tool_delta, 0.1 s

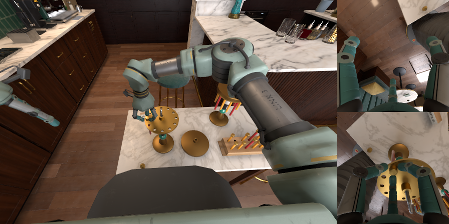R -102 475 367, 0 100 0, 85 0 53, 26, tips 0 -20 146, 18 11 147, -19 11 146. L -414 299 207, 0 100 0, 100 0 6, 142, tips 0 82 147, 71 -41 147, -71 -41 147. Base. Camera 759, 0 76 64, 100 0 0

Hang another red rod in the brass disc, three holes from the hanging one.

R500500497500500500501t500499500i501501500m500500500 L500500500 B500500500
